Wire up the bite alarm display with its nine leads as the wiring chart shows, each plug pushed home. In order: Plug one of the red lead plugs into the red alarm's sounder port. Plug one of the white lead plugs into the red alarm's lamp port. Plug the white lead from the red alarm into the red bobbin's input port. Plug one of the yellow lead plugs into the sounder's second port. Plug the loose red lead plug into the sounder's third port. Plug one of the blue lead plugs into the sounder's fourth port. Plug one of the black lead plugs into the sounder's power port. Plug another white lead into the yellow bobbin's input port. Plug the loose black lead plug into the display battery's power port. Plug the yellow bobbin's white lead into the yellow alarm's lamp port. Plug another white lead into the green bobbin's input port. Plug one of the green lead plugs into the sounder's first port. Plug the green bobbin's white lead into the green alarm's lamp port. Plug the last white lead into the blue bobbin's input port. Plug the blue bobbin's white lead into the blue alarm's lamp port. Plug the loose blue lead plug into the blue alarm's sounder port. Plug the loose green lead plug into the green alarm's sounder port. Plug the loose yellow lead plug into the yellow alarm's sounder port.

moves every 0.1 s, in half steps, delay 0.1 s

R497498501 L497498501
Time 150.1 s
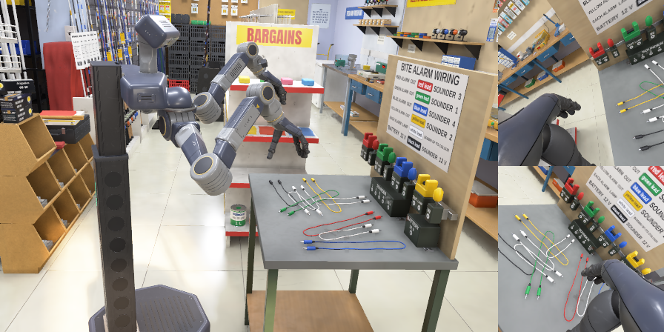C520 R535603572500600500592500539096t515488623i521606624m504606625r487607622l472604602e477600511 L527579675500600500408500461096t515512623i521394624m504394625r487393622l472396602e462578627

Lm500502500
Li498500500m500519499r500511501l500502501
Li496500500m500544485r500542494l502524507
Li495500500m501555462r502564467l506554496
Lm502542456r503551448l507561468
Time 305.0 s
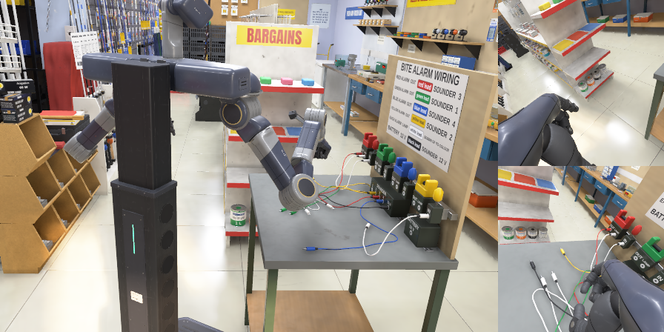C520 R563622616479596517563500578008t517531606i518564608m507544574r490540566l479539560e540617525 L417621675525597492471500404072t515512623i515394624m506456574r490460566l479461559e349617611

R501490489
R500496496498498499500
hold
R500500500500500500500
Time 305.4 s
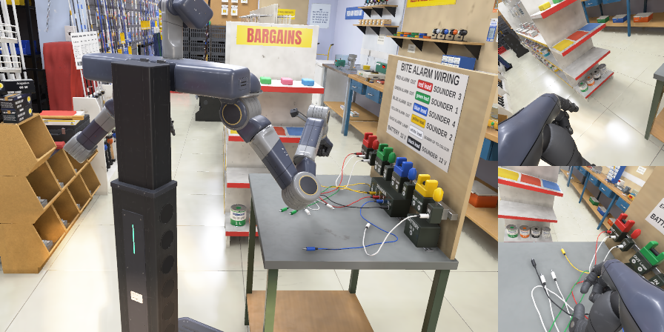C520 R563620614479597515560500580008t517531606i518564608m507544574r490540566l479539560e542615523 L417621675525597492471500404072t515512623i515394624m506456574r490460566l479461559e349617611

hold
B499500497
B498500491
B497501483
B496501477
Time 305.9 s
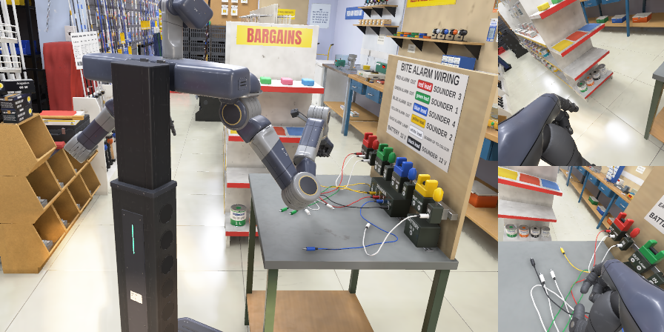C520 R564620614479597515560500580008t517531606i518564608m507544574r490540566l479539560e542615521 L418621675525597492471500404072t515512623i515394624m506456574r490460566l479461559e350617612

B495501471
B494502464
B493502458
B492502453
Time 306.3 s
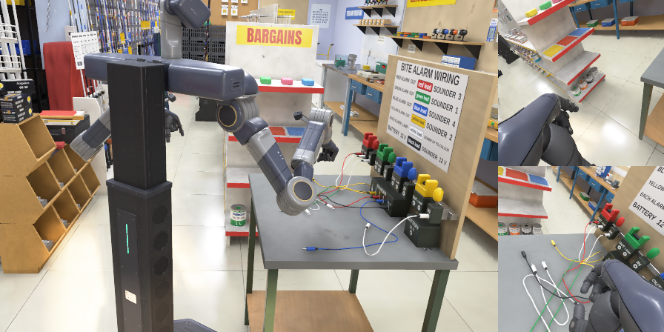C520 R567620600481597517568500574008t517531606i518564608m507544574r490540566l479539560e536615511 L427621674524597490462500408072t515512623i515394624m506456574r490460566l479461559e353617618

B492503448
B491503442
B489503437
B488503433
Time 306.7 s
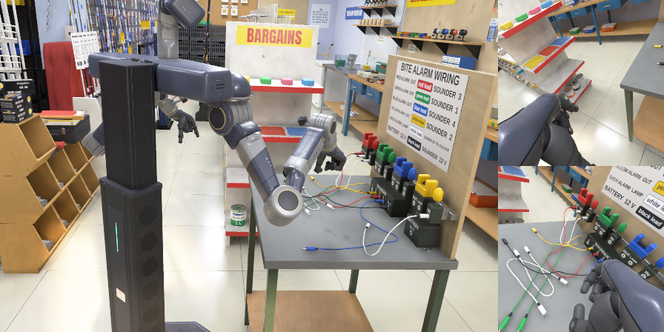C520 R569620576484597520579500562008t517531606i518564608m507544574r490540566l479539560e525615493 L443621672522597486447500415072t515512623i515394624m506456574r490460566l479461559e361617628

B488504430
B488504427
B488504424
B487504421
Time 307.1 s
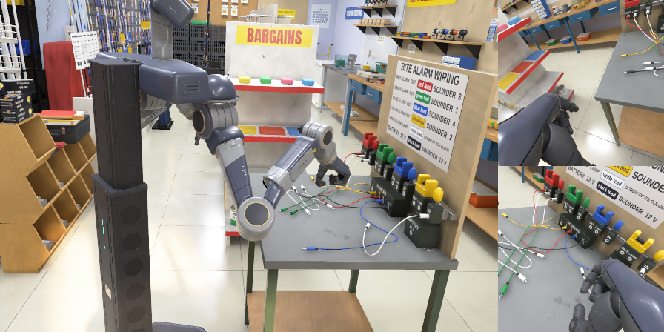C520 R566620544489597523590500544008t517531606i518564608m507544574r490540566l479539560e504615473 L464621665519597482430500428072t515512623i515394624m506456574r490460566l479461559e374617640

B486505419
R496498498 B486505418
B486504418
B486504418
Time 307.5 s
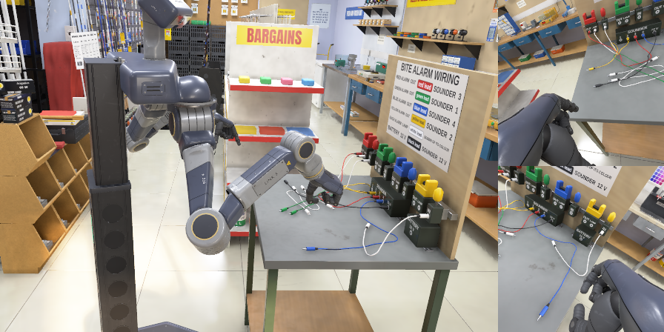C520 R553620509495597525598500520008t517531606i518564608m507544574r490540566l479539560e476615455 L485621651513597478415500448072t515512623i515394624m506456574r490460566l479461559e391617649

B487505418
B487505418
B487504420
B487504423
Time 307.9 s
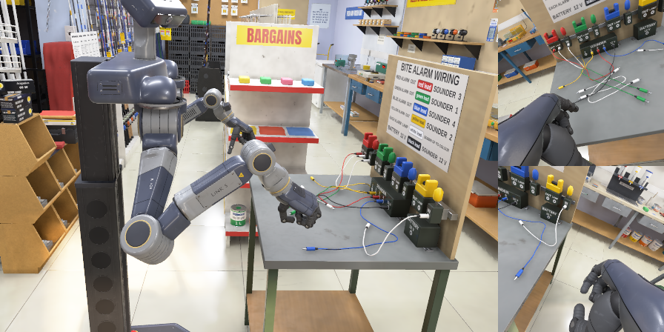C520 R532620477501597526600500494008t517531606i518564608m507544574r490540566l479539560e444615445 L502621632507597475404500471072t515512623i515394624m506456574r490460566l479461559e411617654

B487504425
B488503428
B489503432
B489504436
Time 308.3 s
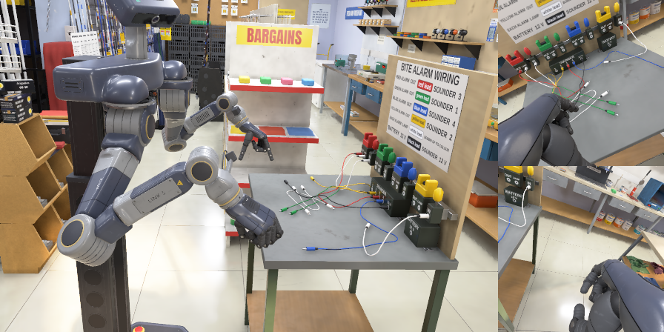C520 R506620454507597525596500471008t517531606i518564608m507544574r490540566l479539560e413615443 L513621612501597474400500494072t515512623i515394624m506456574r490460566l479461559e430617654

B490503440
B491503445
B492502450
B492502456
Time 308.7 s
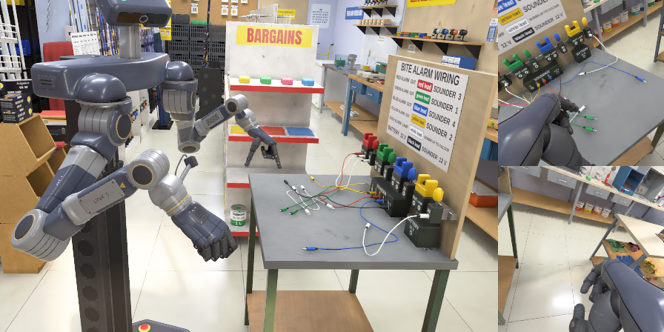C520 R482620440512597523589500454008t517531606i518564608m507544574r490540566l479539560e389615446 L518621594497597474401500513072t515512623i515394624m506456574r490460566l479461559e445617651

B493502462
B495502468
B496501474
B497501481
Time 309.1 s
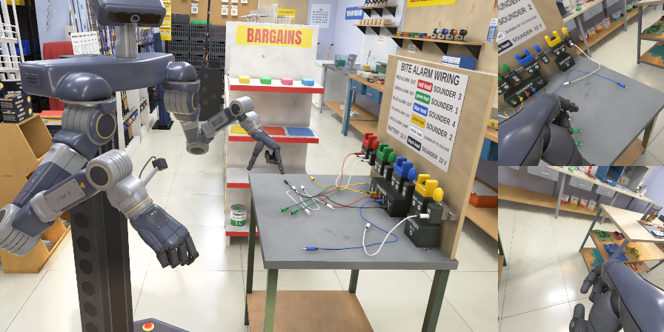C520 R465620433515597521582500443008t517531606i518564608m507544574r490540566l479539560e373615451 L520621582493597475403500525072t515512623i515394624m506456574r490460566l479461559e454617648

B498500487
hold
hold
hold
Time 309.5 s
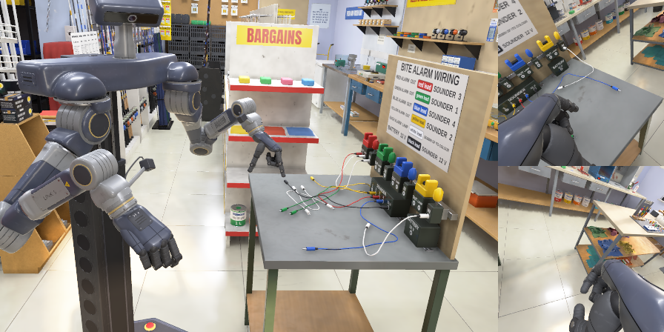C520 R459620432515597521580500440008t517531606i518564608m507544574r490540566l479539560e368615453 L520621577492597475404500529072t515512623i515394624m506456574r490460566l479461559e457617646

hold
hold
hold
L500504513500498500500t500498500i500501500
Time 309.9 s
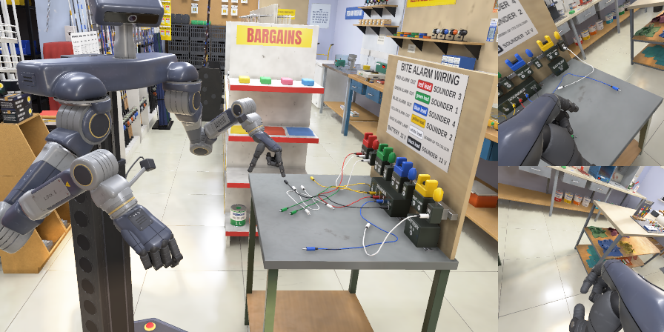C520 R460620432515597521580500440008t517531606i518564608m507544574r490540566l479539560e368615453 L520621578492597475404500529072t515512623i515394624m506456574r490460566l479461559e457617646

L505508527497496501500t500490501i500509501
L511516547496492500500t500487501i500512501e459532470
L518522566496490500500t500487499i500516496e459570417
L521528583495486502500t500488493i500514489e474580386
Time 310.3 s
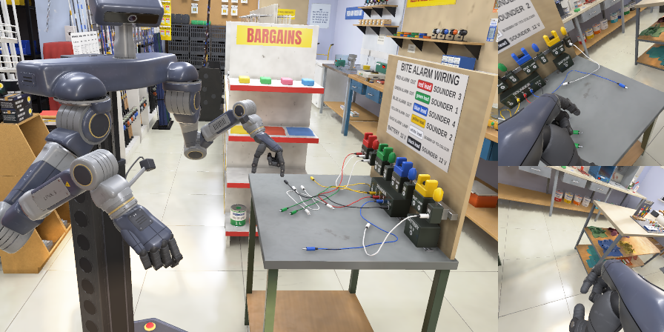C520 R460620432515597521580500440008t517531606i518564608m507544574r490540566l479539560e368615453 L522624585493596473403500525055t515501624i516405625m506456574r490460566l479461559e451621643

L521534592492484503500t500487485i500514483e485558400
L522536599493484501500t501489484i501511487e496534432
L523536601493484501500t501489489i501510494e507520457
L522536599493484501500t501488495i501510499e514510474
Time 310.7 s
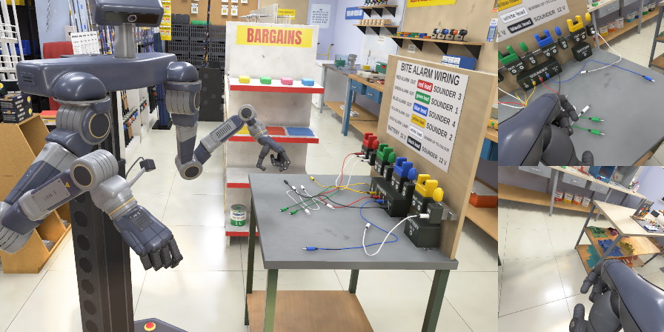C520 R460621431515597521580500440008t517531606i518564608m507544574r490540566l479539560e368615453 L527630603495594467401500514032t516487611i516423609m506456574r490460566l479461559e447634622

L523536597494484499500i502511500e518504484
L525534598496482500500t501490500i501505500e526500492
L524534600494482499500i501504500e531498499
L524534600494484499500t501498500i500501499e535494505
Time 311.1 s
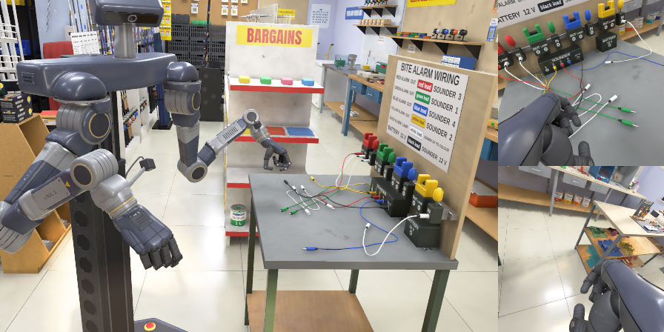C520 R460620432515597521580500440008t517531606i518564608m507544574r490540566l479539560e368615453 L534639627500592460400500500013t517473607i518434608m506456574r490460566l479461559e451635618

L523536597494484499500t500503498i501507497m500500499r500500499l500499499e533490515
L523534597494482499500t500502500i500501500m500501500r500500499l500499500
L523534597494482499500t500498499i500502499m500501500
L524532600495484497500t501489497i501507497m500500498r500499498l500500499
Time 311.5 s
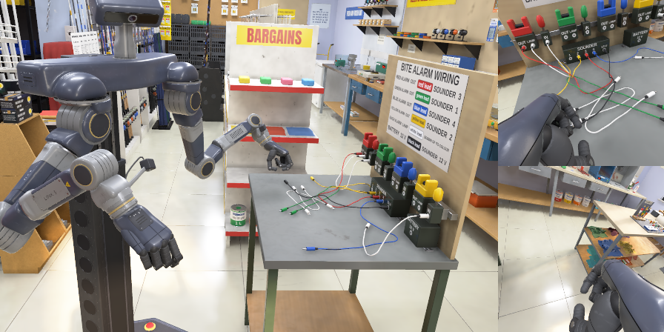C520 R460620432515597521580500440008t517531606i518564608m507544574r490540566l479539560e368615453 L539647648505589455401499488011t517473606i518438607m506457574r490460566l479461559e458633622

L525530598495486497500t500498499i499500500m500499500r500500501l500500501
L521526587496488498500t500500501i499497502r500500501
L518520575498490499500m500500502
L512512554500492500500
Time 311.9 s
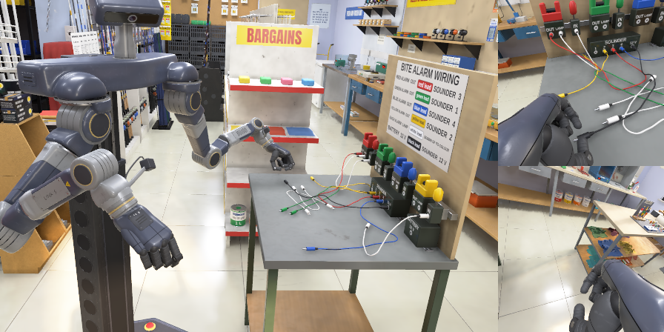C520 R460620432515597521580500440008t517531606i518564608m507544574r490540566l479539560e368615453 L545654668510587451402500479007t518469606i518438607m506456574r490460566l479461560e463626632

L506506534
L501502516501498498500
hold
hold
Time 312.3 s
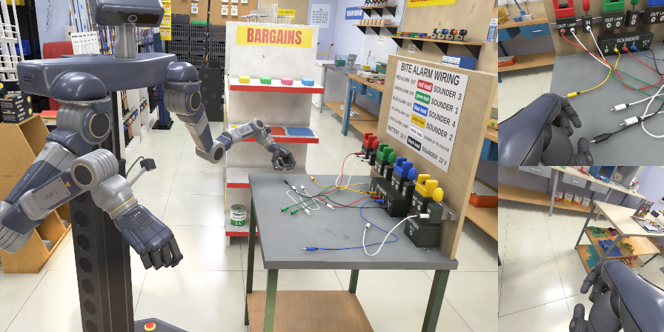C520 R460620432515597521580500440008t517531606i518564608m507544574r490540566l479539560e368615453 L547655674512586451403500476008t518469606i518436608m506457574r490460566l479461560e466622637

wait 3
L498498499
hold
hold
L495496487
L491490472502502501500
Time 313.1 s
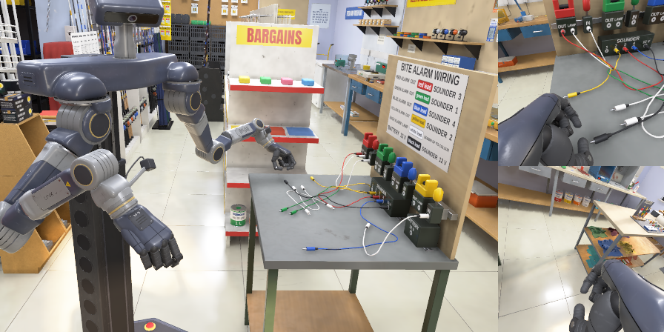C520 R460620432515597521580500440008t517531606i518564608m507544574r490540566l479539560e368615453 L547655674512587451403500476008t518469606i518436608m506457574r490460566l479461560e466622637

L486482454504506502500
L481476436504510500500e478524472
L480468420506514501500e476526467
L479458408508518502500e481524465
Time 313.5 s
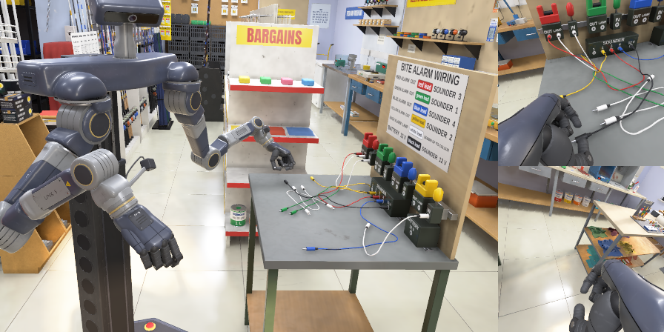C520 R460620432515597521580500440008t517531606i518564608m507544574r490540566l479539560e368615453 L543651662509588454402500481008t518469606i518436608m506457574r490460566l479461560e463627631

L478454406508522502500e486520469
L477452408508522502500
L477450408508522502500
L477450408509522500500
